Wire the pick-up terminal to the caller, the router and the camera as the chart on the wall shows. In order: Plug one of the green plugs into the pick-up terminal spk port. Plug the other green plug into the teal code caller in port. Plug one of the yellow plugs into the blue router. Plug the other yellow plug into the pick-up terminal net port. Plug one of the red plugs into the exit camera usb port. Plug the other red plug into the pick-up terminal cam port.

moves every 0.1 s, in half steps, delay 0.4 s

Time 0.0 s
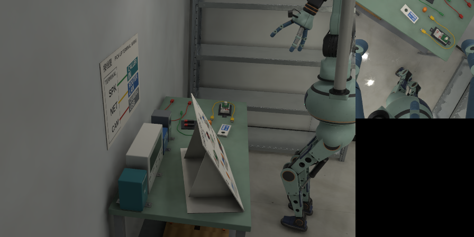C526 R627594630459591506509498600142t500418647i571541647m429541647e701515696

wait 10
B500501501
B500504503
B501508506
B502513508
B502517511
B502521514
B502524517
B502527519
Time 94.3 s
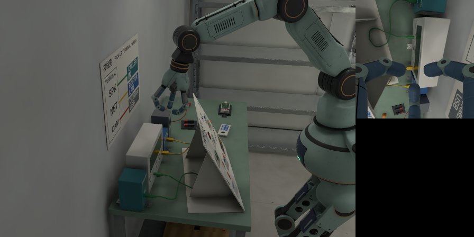C526 R496622520475597498424482563030t500477633i520511632m480511632e593539543

R485536599505502517500
R485538597507500518500
R488540593505498515500
R489542589506498513500
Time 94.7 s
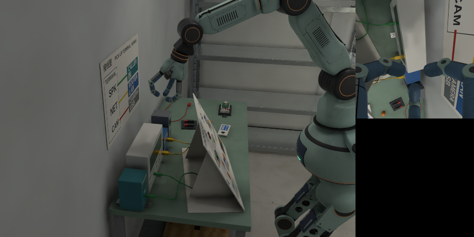C526 R491622539462593501434472570030t500477633i520511632m480511632e596536551

R490534571506498509500
R493526554505498507500
R497514528
R500506510
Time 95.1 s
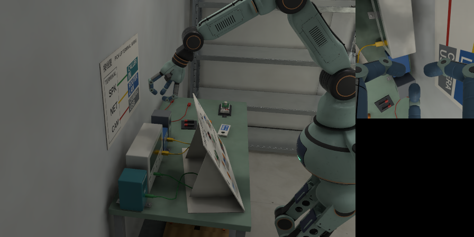C526 R487630560451587504438462568030t500477633i520511632m480511632e595536558

hold
hold
hold
B500498500
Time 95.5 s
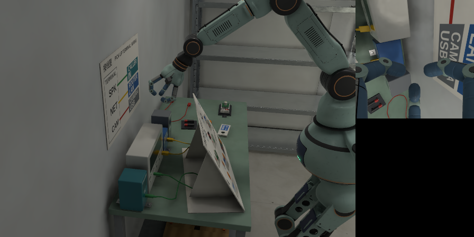C526 R486635570448585505438458567030t500477633i520511632m480511632e593538561

B500494500
B500490500
B500486500
B500482500
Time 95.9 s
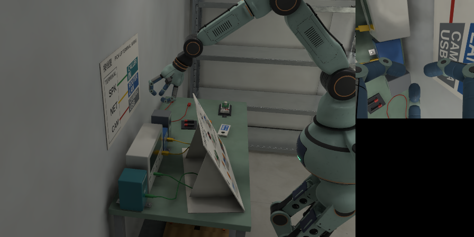C526 R486635570448585506439458567030t500477633i520511632m480511632e594538561

B500479500
B500476500
B500473500
B500469500
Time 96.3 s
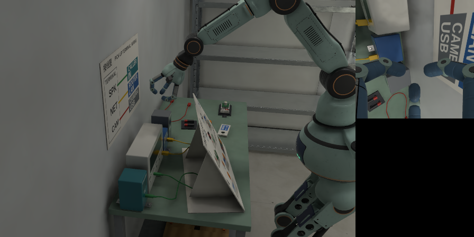C526 R487635576448585506439458567030t500477633i520511632m480511632e595538566

B500467499
B499466499
B499464500
B500463500
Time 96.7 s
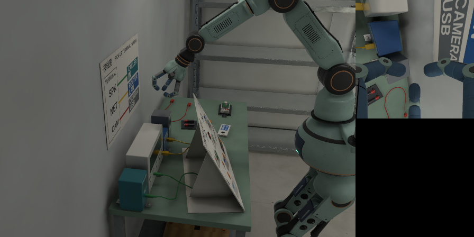C526 R489635587448585506439458567030t500477633i520511632m480511632e597538578

B500463500
R498500500 B500462500
B500462500
B500463500
